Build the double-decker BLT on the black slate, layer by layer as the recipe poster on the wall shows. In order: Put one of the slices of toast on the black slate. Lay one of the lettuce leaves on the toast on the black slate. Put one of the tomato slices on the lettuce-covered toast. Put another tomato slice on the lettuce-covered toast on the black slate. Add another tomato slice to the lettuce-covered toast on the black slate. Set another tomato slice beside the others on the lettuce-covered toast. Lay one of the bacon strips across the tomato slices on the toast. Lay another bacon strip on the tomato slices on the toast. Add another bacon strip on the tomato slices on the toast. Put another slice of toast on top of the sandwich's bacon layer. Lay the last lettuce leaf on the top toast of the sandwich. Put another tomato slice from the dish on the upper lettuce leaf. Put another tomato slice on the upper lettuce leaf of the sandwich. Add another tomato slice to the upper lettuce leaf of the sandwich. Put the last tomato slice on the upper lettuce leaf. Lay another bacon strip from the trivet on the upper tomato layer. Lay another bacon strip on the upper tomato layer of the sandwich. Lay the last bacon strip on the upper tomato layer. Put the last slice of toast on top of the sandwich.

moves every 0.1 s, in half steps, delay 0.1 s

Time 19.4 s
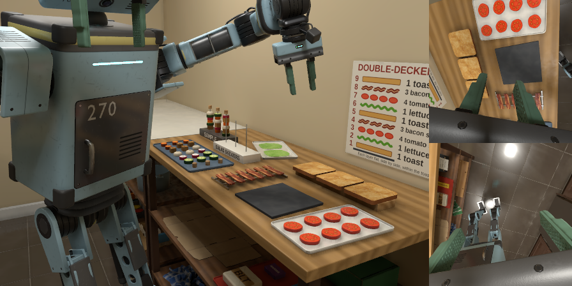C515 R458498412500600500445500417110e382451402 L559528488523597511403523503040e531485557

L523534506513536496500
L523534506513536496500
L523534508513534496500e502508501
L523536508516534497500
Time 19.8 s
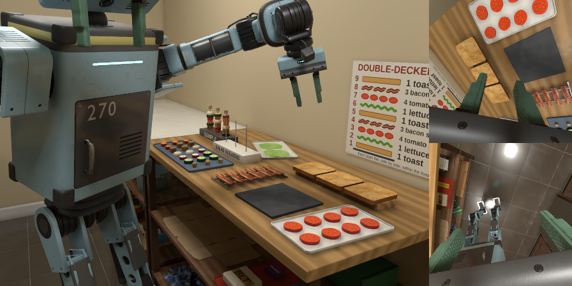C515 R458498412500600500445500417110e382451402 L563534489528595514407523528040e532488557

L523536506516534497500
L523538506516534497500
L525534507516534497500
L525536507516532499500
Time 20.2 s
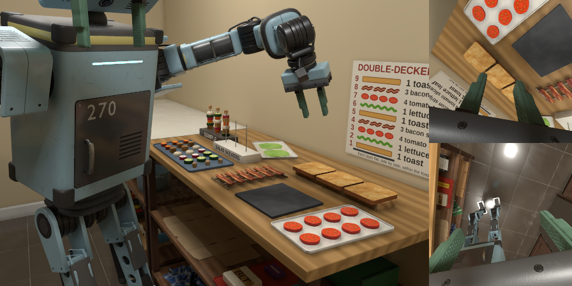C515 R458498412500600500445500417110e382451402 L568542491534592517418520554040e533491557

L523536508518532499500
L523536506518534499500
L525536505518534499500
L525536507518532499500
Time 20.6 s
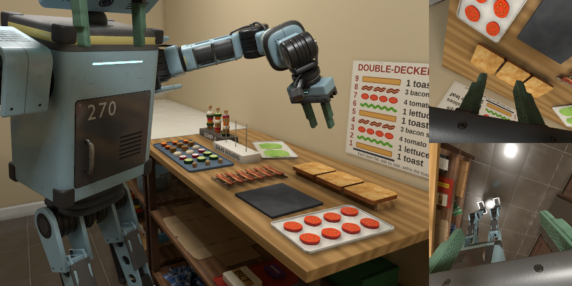C515 R458498412500600500445500417110e382451402 L574550492540589520435512575040e534494556

L523536508518532499500
L523536508521532500500
L525534507521530500500
L525534505521530500500
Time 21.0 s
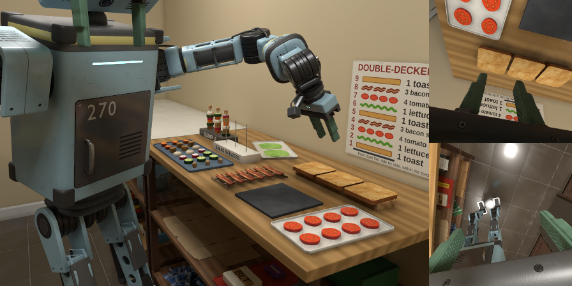C515 R458498412500600500445500417110e382451402 L579558494546586523455500590040e534498555

L523536506521530500500
L523534508523530499500
L523534508523530499500
L523534506523530501500
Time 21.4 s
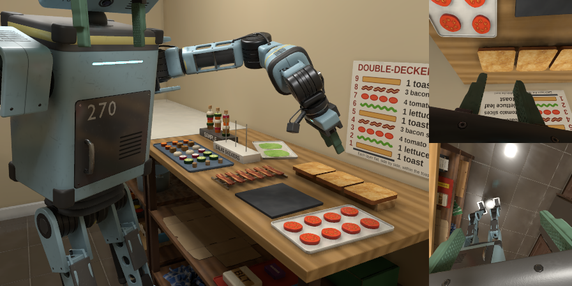C515 R458498412500600500445500417110e382451402 L585567495552581527480482596040e535502552

L523534506523530501500
L523534506523528501500
L523532506524528503500
L521530506526528503500
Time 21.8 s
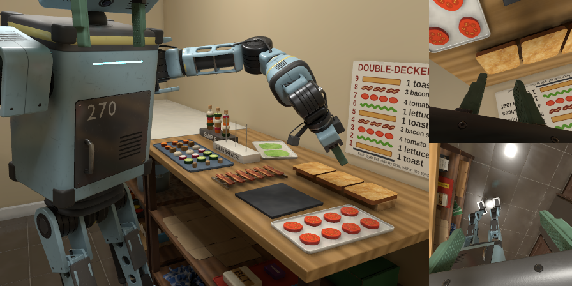C515 R458498412500600500445500417110e382451402 L590575497557577529501464593040e535506549

L521532506526528503500
L521532506526528503500
L518528505526526503500
L518528505526526503500
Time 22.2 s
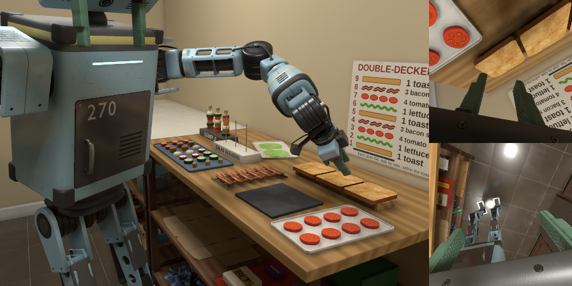C515 R458498412500600500445500417110e382451402 L595581498562572531521446582040e534510546

L518528505526526503500e501526489
L516528506526526505500
L514528506528524504500e499526490
L513520502528524502500e496522487
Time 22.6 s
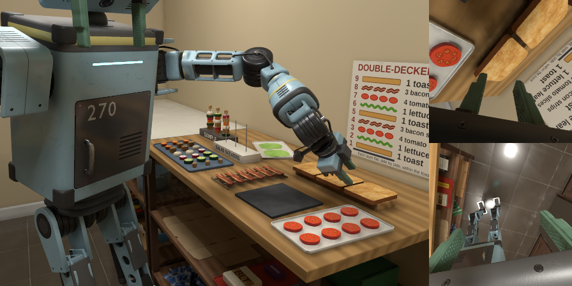C515 R458498412500600500445500417110e382452402 L599587499566567533537432563040e534515543

L509526503528524504500
L509522502528524504500
L507524502528522504500e495530491
L504518501524518503500e496528495
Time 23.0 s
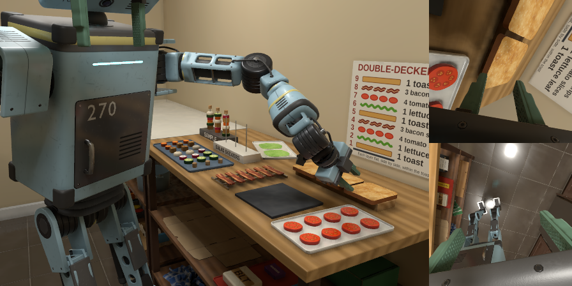C515 R458498412500600500445500417110e382451402 L601593500571561535549422539040e533520540

L502514501518512503500e498516494
L500506500509506502500e498504494
hold
L502496499
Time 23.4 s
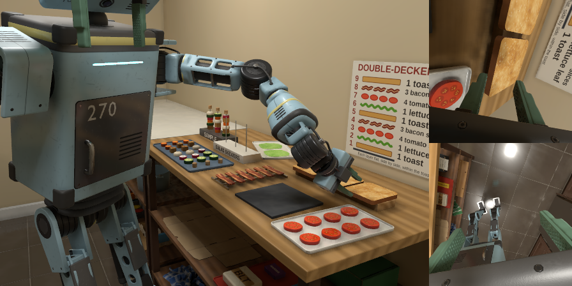C515 R458498412500600500445500417110e383452402 L601595500572559536553419526040e533523539

hold
L501504502
L507516504
L514532511
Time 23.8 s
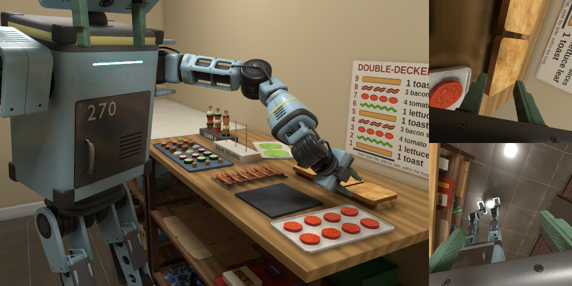C515 R458498412500600500445500417110e382451402 L602595500572559536552419526040e532523539

L519536513500498500500
L521528513
L522520512
L524512511
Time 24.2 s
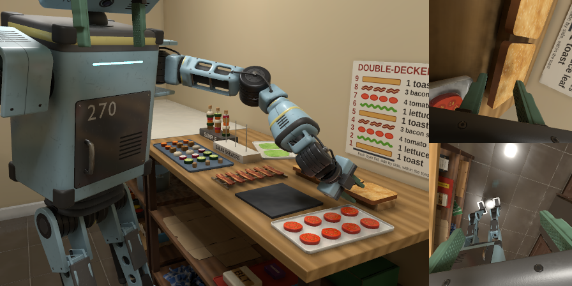C515 R458498412500600500445500417110e382451402 L606602503572559537552419527040e531529538

L522508512
L520506511500500500490
L511500507501500498500
L500496500504500493489
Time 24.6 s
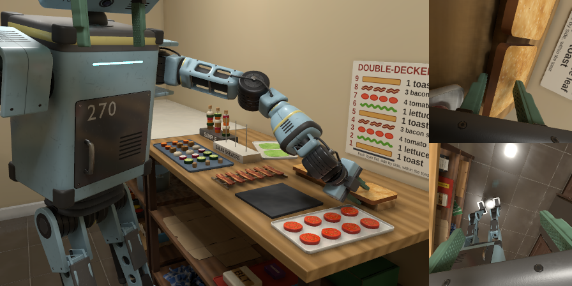C515 R458498412500600500445500417110e382451402 L610604505572559537552419527030e530531537

L495494497505500490500
L494494495504500493490
L495494497504500493500
L495494497504500493497
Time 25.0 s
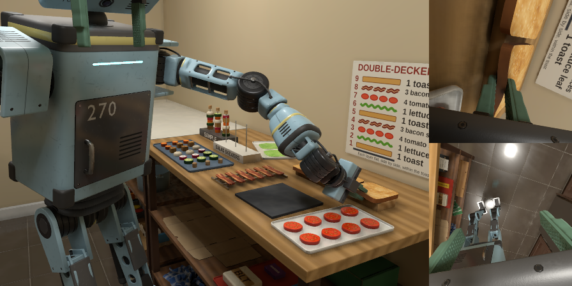C515 R458498412500600500445500417110e382451402 L609602505575553539547415524011e530532536

L498498499503500495500
hold
L500500500
hold
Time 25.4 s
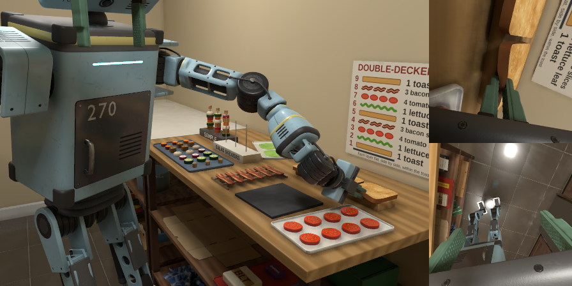C515 R458498412500600500445500417110e382451402 L609602504577550540544413523008e530532535

L500498500
L501490502
L503480503
L510464505
L514448504
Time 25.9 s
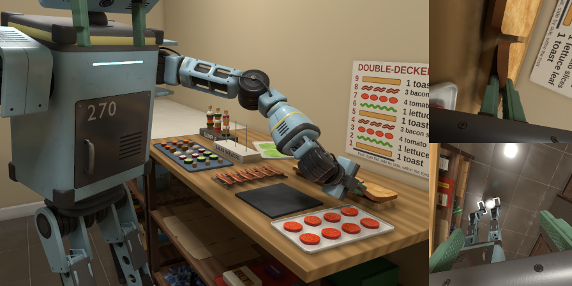C515 R458498412500600500445500417110e382451402 L610598505577550540544413523008e531529537

L510436499
L502432493
L486436481
L469444474
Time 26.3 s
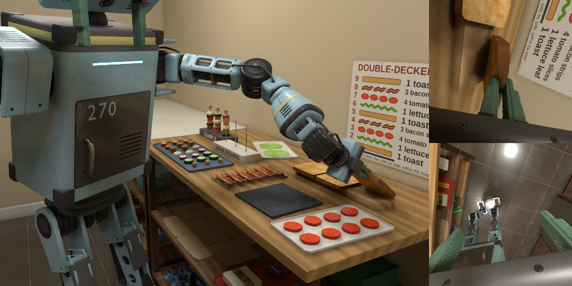C515 R458498412500600500445500417110e382451402 L610584503577550540545413523008e533519540

L447460464
L428472461
L411484468
L402492479500498500500
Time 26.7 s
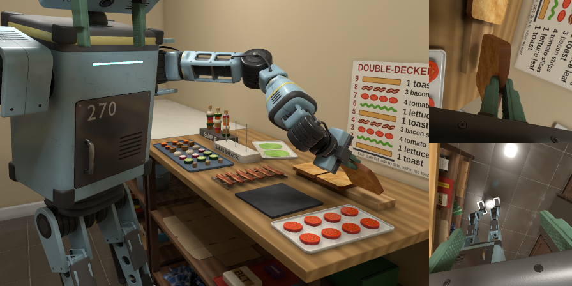C515 R458498412500600500445500417110e382451402 L595577496577550540545413523008e533513540

L397498498
L398500516
L404504535500498500500e505486524
L411508550
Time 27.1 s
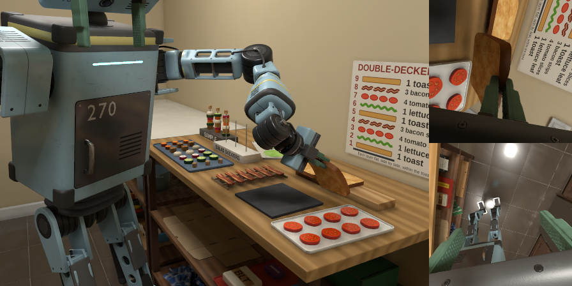C515 R458498412500600500445500417110e382451402 L575577497577550540544413523008e534511542

L424510560
L436514563
L453514558500496500500
L466514548
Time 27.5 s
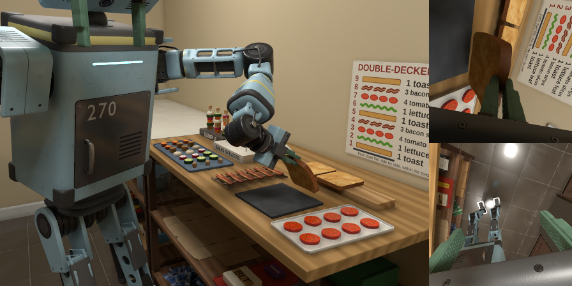C515 R458498412500600500445500417110e382451402 L559579511577550540544413524008e536510552

L481512533
L490508522
hold
L499502504
